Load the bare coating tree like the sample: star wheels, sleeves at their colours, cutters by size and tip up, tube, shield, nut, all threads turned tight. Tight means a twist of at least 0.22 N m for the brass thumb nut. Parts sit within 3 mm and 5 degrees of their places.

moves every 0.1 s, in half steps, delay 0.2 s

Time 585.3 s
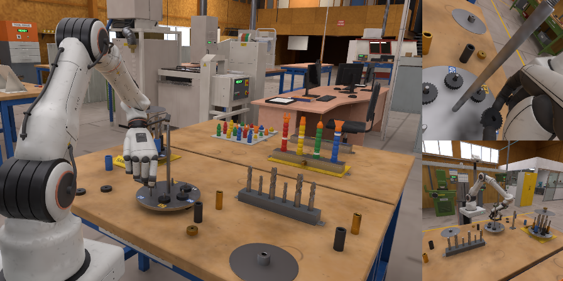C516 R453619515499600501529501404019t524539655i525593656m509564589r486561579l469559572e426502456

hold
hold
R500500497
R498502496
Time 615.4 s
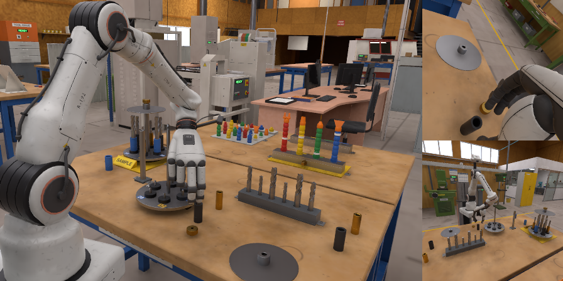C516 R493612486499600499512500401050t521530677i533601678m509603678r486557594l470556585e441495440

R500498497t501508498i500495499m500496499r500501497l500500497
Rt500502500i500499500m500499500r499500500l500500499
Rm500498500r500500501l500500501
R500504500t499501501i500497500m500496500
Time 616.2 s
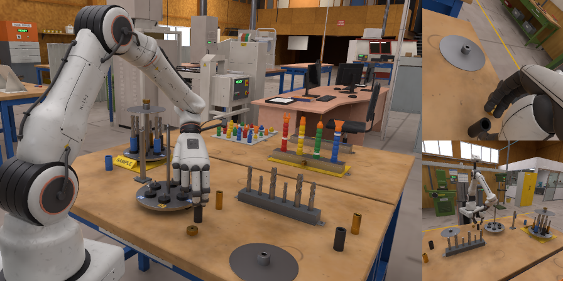C516 R495615486500600500511500401036t521537677i533594678m509594678r486557594l470556585e443496442

R500520497t500504500i500496500m500495500
R501508498t500504500i500496500m500495500
Rt500504500i500496500m500495500
Rt500504500i500496500m500495500
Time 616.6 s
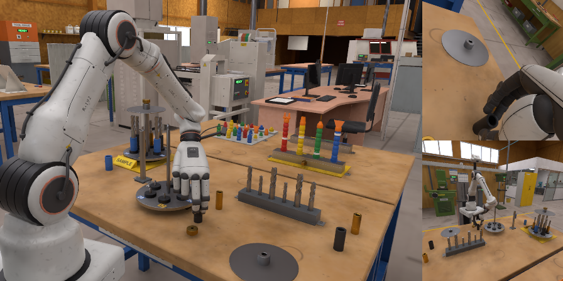C516 R495621486500600500511500401027t522542677i533590678m509589678r486557594l470556585e444498444

Rt500499500i500496500m500501500
Rt500501499i501500500m500499499
Rt500509498i500498499m500495498r500500498l500500498
Rt501513497i499497499m500493498r500500496l501500496
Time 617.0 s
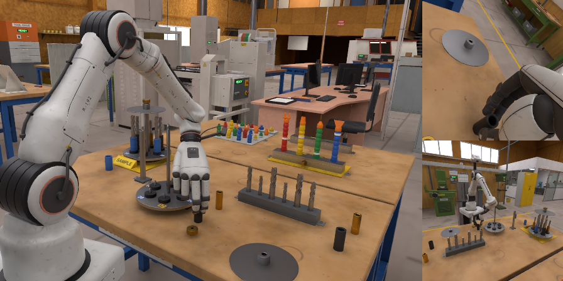C516 R495622486500600500511500401022t521543677i534586678m509586678r486557594l470556585e445499445

Rt501510498m500495498r500500496
R500496497t501510498i499496499m500494498r500500496l501501496
R497484498t501512497i499495498m500493497r500500496l501501496
R494468498500498500500t501513496i499494498r500500496
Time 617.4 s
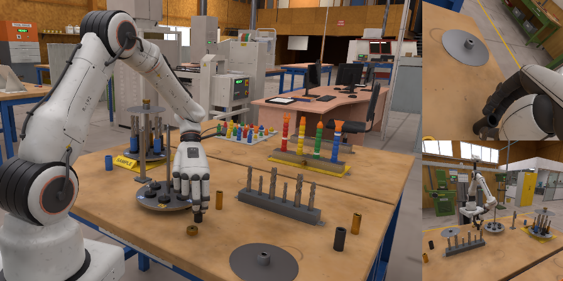C516 R495622487500600500511500401019t522546676i533586678m509585678r486557590l470556582e445499445

R481450498500492500500t501515496m499492497r500501496l500501497
R461436497500486500500t501513496r499501496l500501497
R432428499498486499500t501515496i499493498r499501496l500501497
R409430504498490499500t501517495i499492498m500491496r499501496l500501497
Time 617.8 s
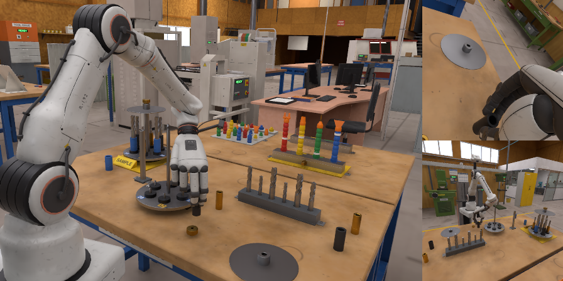C516 R494616486500600500514500401018t522546676i534586678m509585678r486557586l470557577e442496441

R397444517497492500500t501518495m500490496
R394462533497494500500r500502498l500501498
R403482558499496502500i498492497r500502499
R415498578498496503500
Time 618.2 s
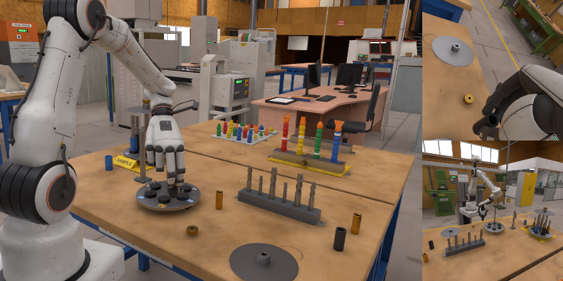C516 R473601489501600499523499403018t522547676i534585678m509585678r486558581l469559573e431489433

R433506597498502503500r499502499
R451510606499508502500
R477518612502514501500
R499524607502518501500
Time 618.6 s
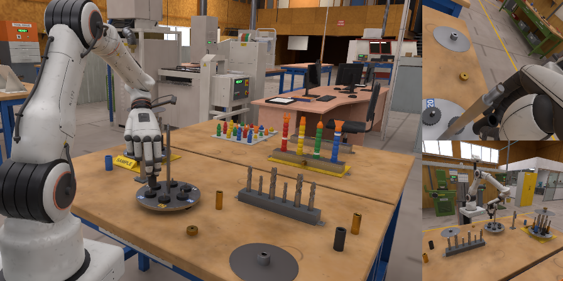C516 R456600507501600497523497403018t522546677i534585678m509585678r486561580l469559572e427494443

R511522586503516502500
R512516558503510502500
R509508527504506501500
hold
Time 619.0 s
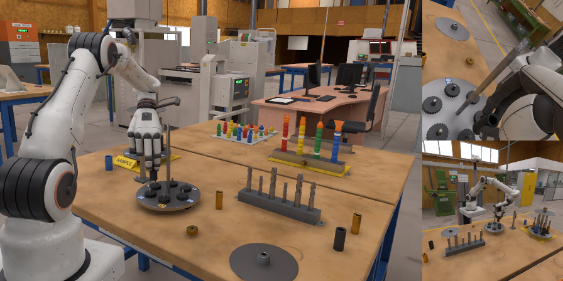C516 R454604527501600496512496401018t522546677i534585678m509585678r485561579l469559572e429510463

R503498500
hold
R503498500
R503500500
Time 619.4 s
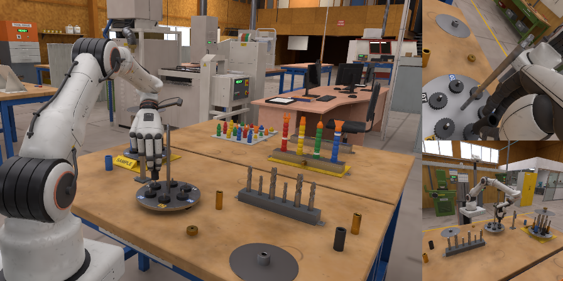C516 R455605530500600497510497401018t522546677i534585678m509585678r485561579l469559572e430513466

R502500501
R502504501
R501508498
R502510497
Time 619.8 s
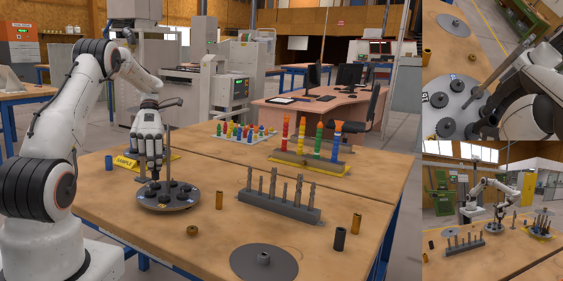C516 R455606530500600497510497401018t522546677i534585678m509585678r485561579l469559572e430513466

R501508498502500501500
R500508497
R500508497
R501508498
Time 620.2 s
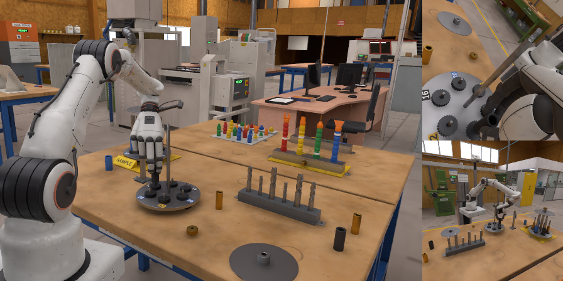C516 R455608530500600498510498401018t522546677i534585678m509585678r485561579l469559572e430514467

R501508498
R501510498
R500508497
hold
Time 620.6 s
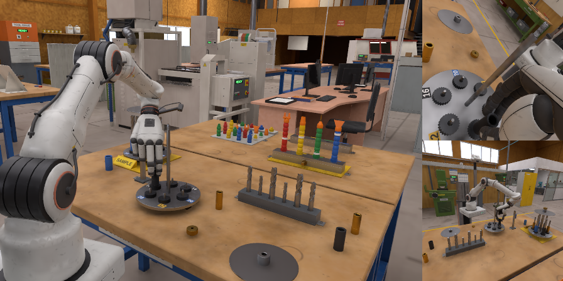C516 R455611530500600498510498401018t522546677i534585678m509585678r485561579l469559572e430515467

R501496498
hold
R501498498
hold
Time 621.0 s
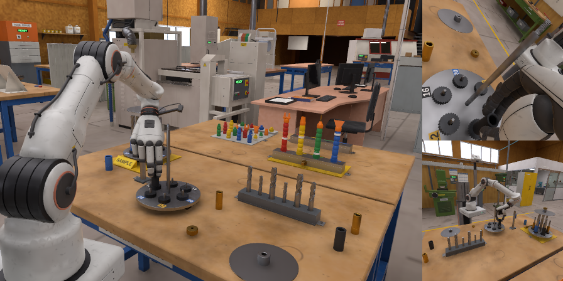C516 R455611530500600498510498401018t522547677i534585678m509585678r485561579l469559572e430515467

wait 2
Rt501511496i499495498m500494497
Rt500503499i500499499m500498499
R501496498t500499500i500501500m500501500
R501492498t500499500i500501500m500501500
R501476498t500498500i500502500m500502500
R500462497500498500500t500498500i500502500m500502500
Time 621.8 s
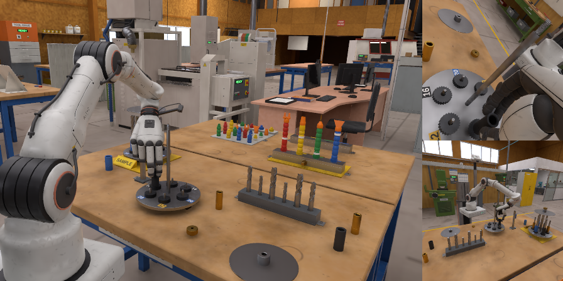C516 R455611530500600498510498401019t521546676i534586677m509586678r485561579l469559572e430515467

R494462498500492500500t500494500i500507500m500508500r500499502l500499502
R483474502500486500500t500489500i500512500m500512499r501495505l501496504
R451478510500474500500t500489500i500511500m500512499r500497508l500499506
R421480516500462500500t500493500m500507500r500499505l501499504
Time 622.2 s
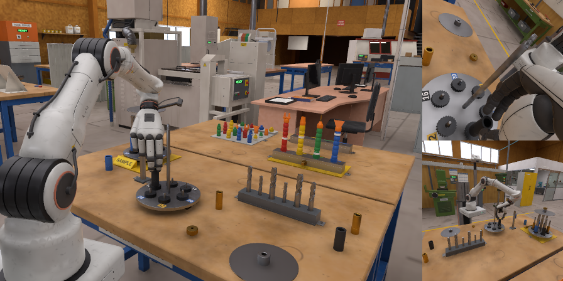C516 R455605530500600498513498401027t521542677i534590678m509590678r485561580l469559573e430513466

R396482522501454498500r500500504l500501505
R386488527501454498500r500500503l500501504
R379496529500454500500i500501500r500500503l500500504
R381504530502454501500r500500503
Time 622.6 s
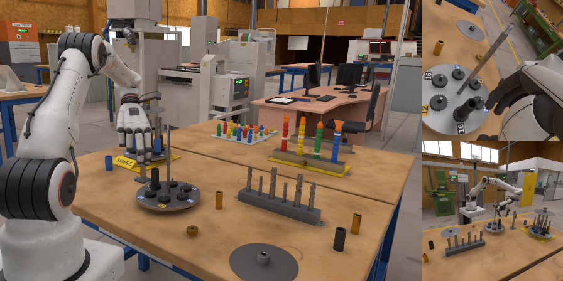C516 R443601533500600498534498406049t521532677i534601678m509602678r486557587l469557578e420510464

R387512530502456501500r500500503l501499501
R387518530502458501500r500500503l501499501
R386520527503462502500
R380516525502464504500l501499501
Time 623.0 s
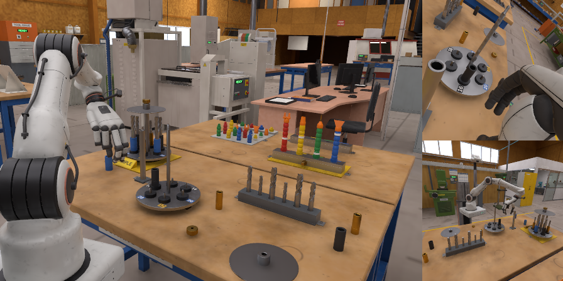C516 R416601540501600499565498424050t521531677i534602678m509602678r486557591l469557583e406512464

R383516522503464502500
R383520522503464502500
R390526519502464504500
R398530518502464504500
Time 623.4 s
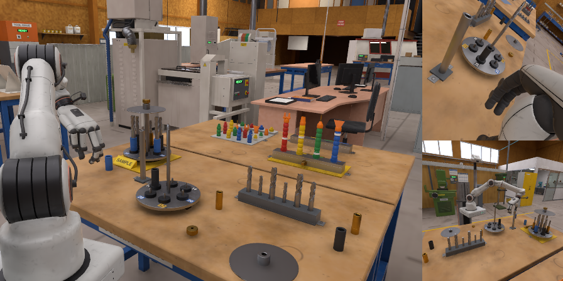C516 R387606547501600499586498449050t521531677i534602678m509602678r486557593l470556584e392519466

R422526514503472502500
R448518510503482502500
R475510506503490502500
hold
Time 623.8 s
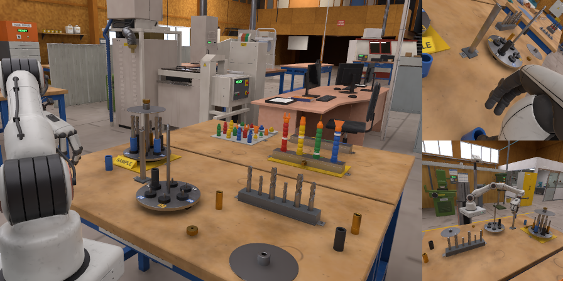C516 R365612551501600499596499472050t521531677i534602678m509602678r486557594l470556584e381528467

hold
hold
hold
hold
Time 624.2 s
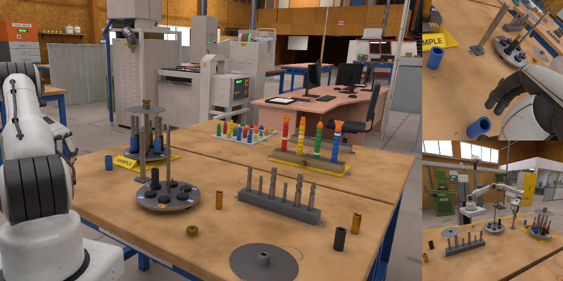C516 R362614552500600500597500476050t521531677i534602678m509602678r486557594l470556584e379529466

R504496498
hold
hold
hold
R502504497t500505500i500496501m500495500
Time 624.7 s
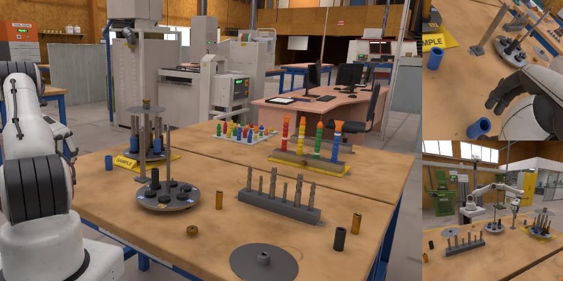C516 R362614552500600500597500476050t521531677i534602678m509602678r486557594l470556584e379528466

R501512496
R501526496t500505500i500495500m500495500
R501534496t500504500i500493500m500495500
R502530497t500504500i500494500m500495500
R501520498t500504500i500494500m500495500
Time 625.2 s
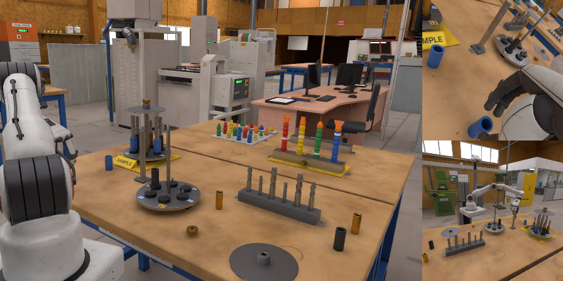C516 R362617552500600500597500476040t521536677i534598678m509597678r486557594l470556584e379529467

Rt500504500i500494500m500495500
Rt500504500i500494500m500495500
Rt500504500i500494500m500495500
Rt500499500i500498500m500494500
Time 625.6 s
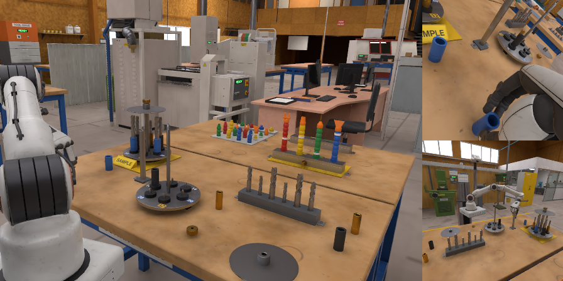C516 R362622552500600500597500476029t522540677i534589678m509591678r486557594l470556584e379531467

Rt500504499i499496499m500498499
Rt501513497i498493498m500496498r500501497l500500498
Rt501517496i499493497m500496497r500500496l501500496
Rt501515496r500500496l501501496
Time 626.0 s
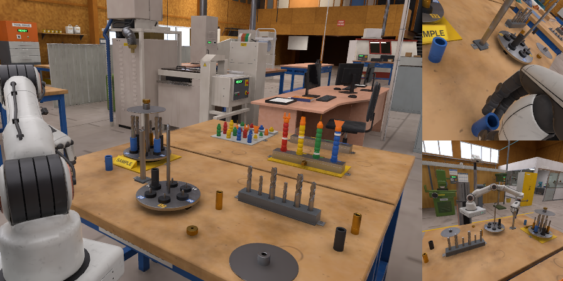C516 R362622552500600500597500476025t521540677i534586679m509586679r486557594l470556584e379531467

R502492497t501515496i499492497m500494497r500500496l501501496
R504480495i498491498r500500496l501501496
R516470490500502500500t502515496m500492497r500501496
R536470480500504500500t502517495i498490497r500501496l500501497
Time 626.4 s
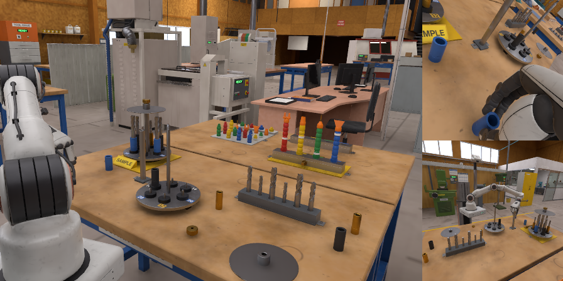C516 R362622552500600500597500476023t521543677i535586678m509587678r486557589l470556580e379531467

R562468468500508500500t502518495i498489497m499491497r500501496l500501497
R585466455498510499500t502520494r499501496l500501497
R597466447498510499500i498489496l500501497
R602470446498510499500m500491496r499502498
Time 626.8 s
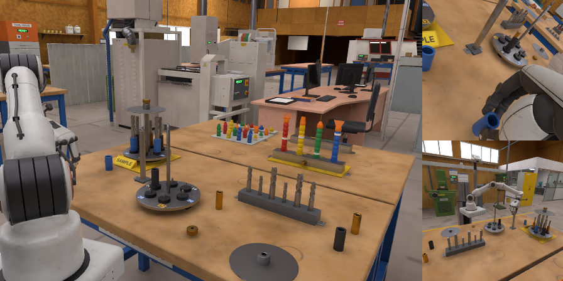C516 R369616548500600501596500473022t521543676i534586679m509587678r486558583l470558575e383522464

R602474449498510499500t502519495l500501499
R606478451497510498500
R607484455498510496500r500502499
R611490461498510496500
